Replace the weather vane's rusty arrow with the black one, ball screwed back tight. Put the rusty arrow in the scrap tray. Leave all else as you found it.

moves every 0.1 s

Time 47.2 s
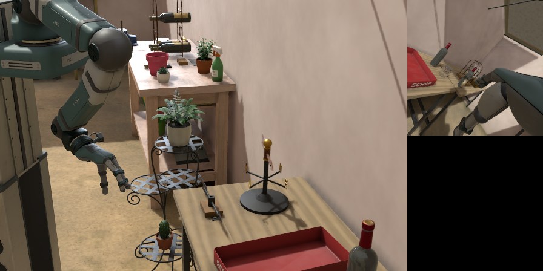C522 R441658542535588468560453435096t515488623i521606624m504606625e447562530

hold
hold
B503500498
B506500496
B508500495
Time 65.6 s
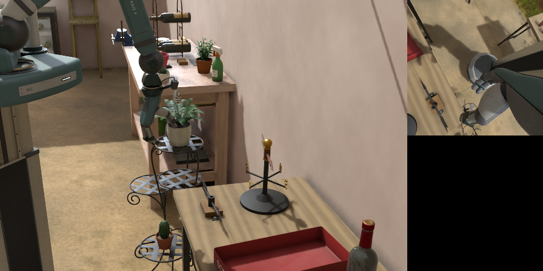C522 R471647612551580532432560457057t515511625i524583625m507583625e428506603

Re486506497
Re486507497
Re485508497
Re484508496
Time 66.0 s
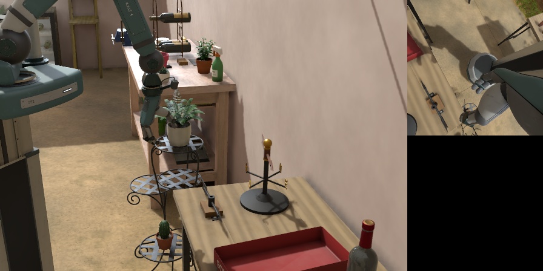C522 R471647612551580532432560457057t515511625i524583625m507583625e422509602

Re484509496
Re484509496
Re485510496
Re485510497
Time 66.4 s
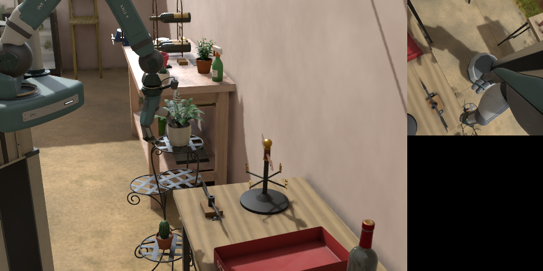C522 R471647612551580532432560457057t515511625i524583625m507583625e415513601

Re485510497
Re485511497
Re485512497
Re485513497
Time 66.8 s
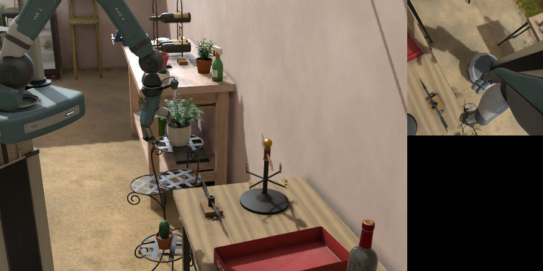C522 R471647612551580532432560457057t515511625i524583625m507583625e409517599

Re485513497
Re485513497
Re486514497
Re486514497
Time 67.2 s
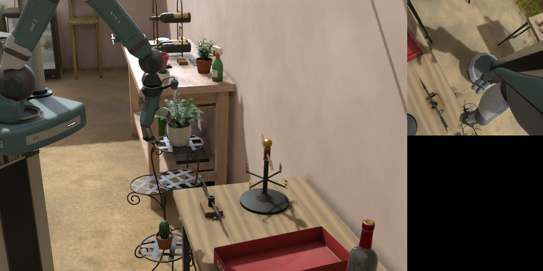C522 R471647612551580532432560457057t515511625i524583625m507583625e402523598

Re486515497
R500501500e487515497
Re489513498
Re492510498
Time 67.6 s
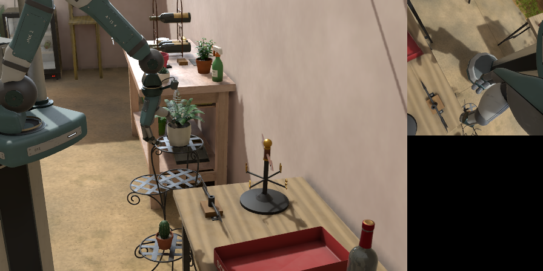C522 R471647612551580532432560457057t515511625i524583625m507583625e397528597

Re494508499
Re495507499
Re495507499
hold
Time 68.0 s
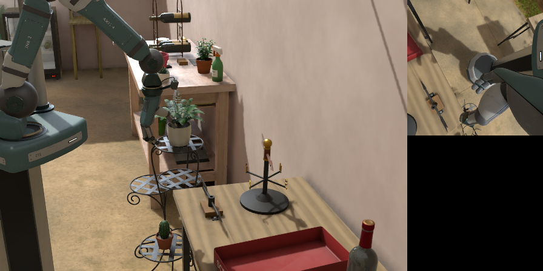C522 R471647612551580532432560457057t515511625i524583625m507583625e394531596

Re498504499
hold
hold
hold
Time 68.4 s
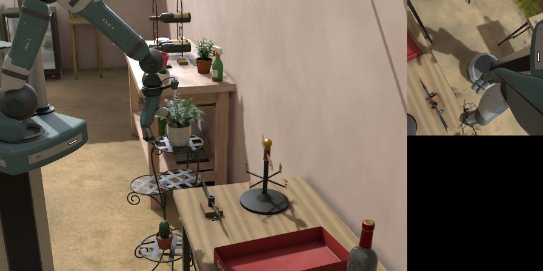C522 R471647612551580532432560457057t515511625i524583625m507583625e394532596

hold
hold
B507500504
B519500509
B533500516
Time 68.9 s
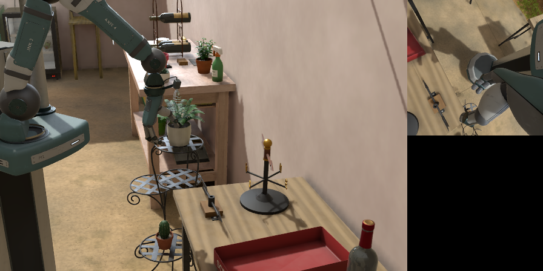C522 R474646612551580533433560456057t515511625i524583625m507583625e396532595

R503502498 B544501522
R501501500 B554501527
B561502530
B565502531
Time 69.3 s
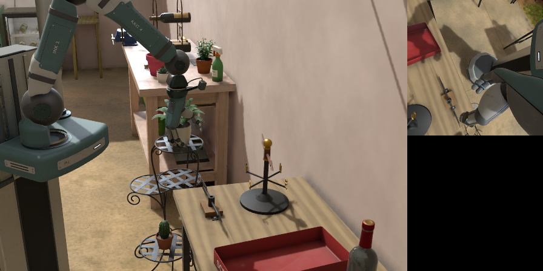C522 R493647610548580537437560451057t515511625i524583625m507583625e415532587

B567502532
B565502529
B559502528
B551501524
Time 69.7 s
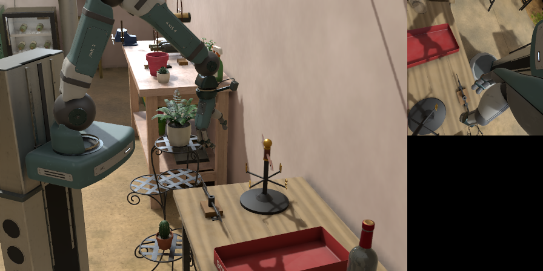C522 R512647609545580540441560447057t515511625i524583625m507583625e438532580

B540501518
R499500499 B528500513
B514500507
hold
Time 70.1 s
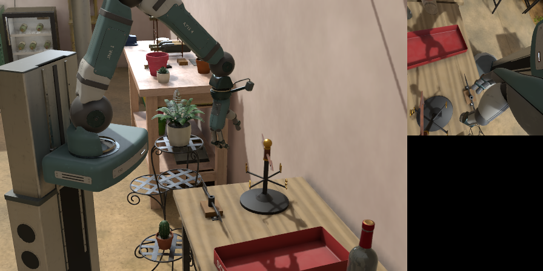C522 R522647608543580542443560444057t515511625i524583625m507583625e450532577

hold
hold
R501500500
hold
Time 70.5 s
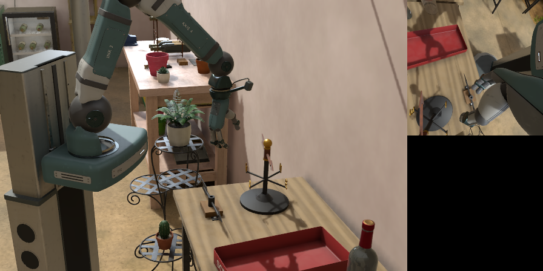C522 R522647609543580542443560444057t515511625i524583625m507583625e450532577

hold
R508500507
R518500515
R528501526500499500500
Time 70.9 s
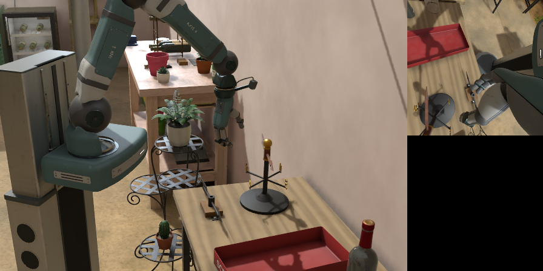C522 R527647613543580542443560444057t515511625i524583625m507583625e453534579

R535501533
R540501537
R542502537
R540506536500501499500
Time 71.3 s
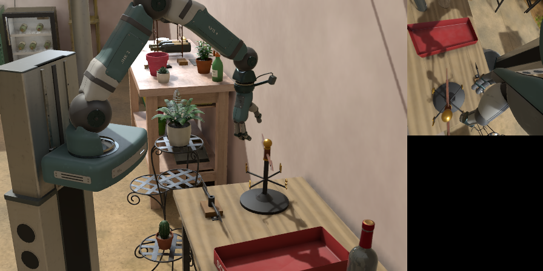C522 R543648628542580542443560444057t515511625i524583625m507583625e466542587

R536511533500503499500
R524517522500505499500
R511520511500505499500
R502513503501504499500
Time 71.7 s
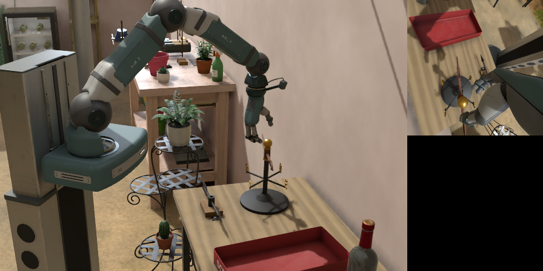C522 R552655636545580539440560447057t515511625i524583625m507583625e475552595

R500505500
hold
hold
R501505501t500505500i500495500m500495500
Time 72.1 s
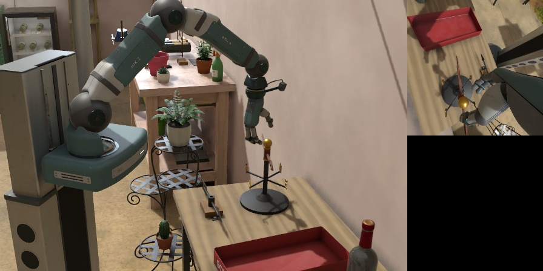C522 R552655636546580539439560448057t515511625i524583625m507583625e476552595

R503511502
R505517504500499500500t500505500i500495500m500495500
R507519505t500504500i500495500m500495500
R506518505t500504500i500495500m500495500
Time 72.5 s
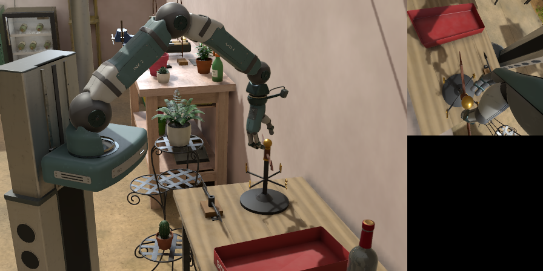C522 R554662638545580540440560448044t515517625i524576625m507576625e479556597

R505514505t500504500i500495500m500495500
R503508503t500504500i500495500m500495500
Rt500504500i500495500m500495500
Rt500504500i500495500m500495500
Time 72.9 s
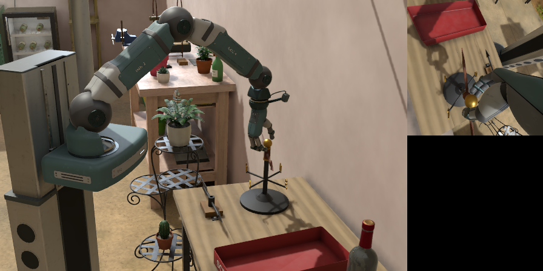C522 R555665639546580540440560448033t515521625i524570625m507569625e481559598

Rt500505500i500495500m500495500
Rt500505500i500495500m500495500
Rt500505500i500495500m500495500
Rt500501500i500494500m500500499
Rt500507498i500497499m500496498
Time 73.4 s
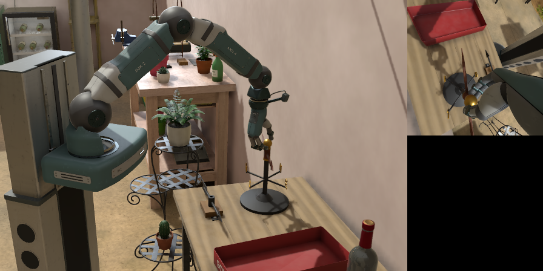C522 R555665638546580540440560448025t516525625i524564626m507566626e481559598

Rt501520494i499491497m499490496
Rt502525492i498489496m499487496
Rm499487495
Ri498489496m499486495
hold
R500500500500499500500t502525491i498488496
R501501500500492500500t503528490i498487496m500484494
